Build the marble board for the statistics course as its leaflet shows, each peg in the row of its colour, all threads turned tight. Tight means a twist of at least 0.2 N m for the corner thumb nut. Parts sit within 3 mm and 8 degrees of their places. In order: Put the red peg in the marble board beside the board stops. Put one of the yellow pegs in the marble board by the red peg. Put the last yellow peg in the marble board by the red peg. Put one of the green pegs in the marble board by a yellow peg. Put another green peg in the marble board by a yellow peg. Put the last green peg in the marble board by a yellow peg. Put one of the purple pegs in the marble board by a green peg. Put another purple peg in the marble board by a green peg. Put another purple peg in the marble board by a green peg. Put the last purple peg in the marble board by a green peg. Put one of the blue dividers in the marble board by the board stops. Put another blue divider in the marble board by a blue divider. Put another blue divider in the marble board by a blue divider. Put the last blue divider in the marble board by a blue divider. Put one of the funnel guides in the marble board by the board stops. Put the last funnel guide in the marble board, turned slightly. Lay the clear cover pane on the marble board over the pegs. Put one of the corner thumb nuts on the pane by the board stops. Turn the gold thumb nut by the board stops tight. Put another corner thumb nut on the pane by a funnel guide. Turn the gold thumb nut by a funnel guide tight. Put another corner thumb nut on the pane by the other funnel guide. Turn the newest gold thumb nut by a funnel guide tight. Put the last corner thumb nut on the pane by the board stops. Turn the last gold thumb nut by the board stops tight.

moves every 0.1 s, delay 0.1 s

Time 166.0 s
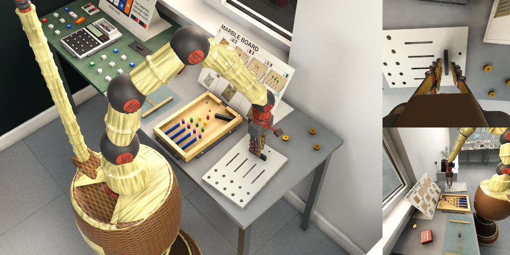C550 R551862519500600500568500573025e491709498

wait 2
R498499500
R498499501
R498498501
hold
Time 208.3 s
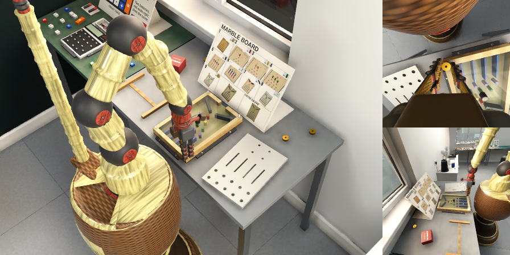C550 R479861518500600500453500589024e450694493

R500499499501547500500
R500499499500557500493
R500499499500559500504
R500499499500559500500
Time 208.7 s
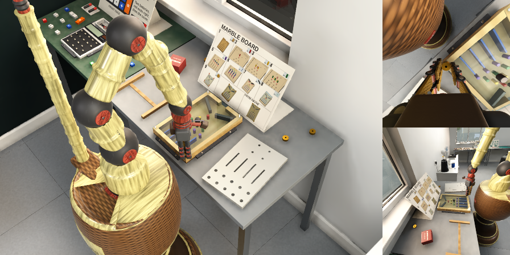C550 R479861518500600500511500599023e450694493

R500499499500559500500
R500499499501559500500
R500499499501559500500
R500499499501559500500
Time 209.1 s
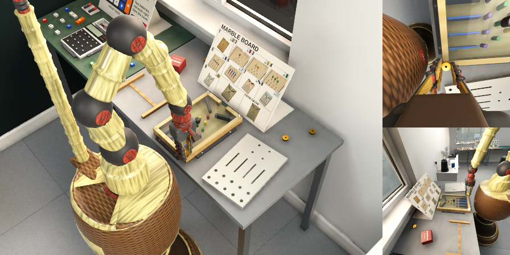C550 R479861518500600500585500553023e450695493

R500499499501559500500
R500499499501559500500
R500499499501559500500
R500499499501559500500
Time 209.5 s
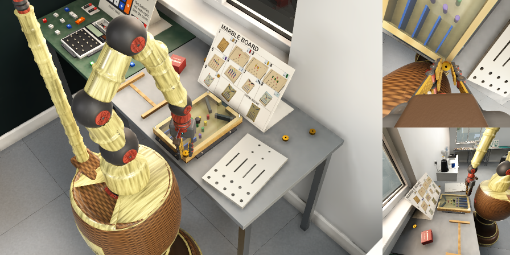C550 R479861518500600500594500467023e450695493

R500499500501559500500
R500499500501559501500
R500499500501560501500
R500499500501560500500
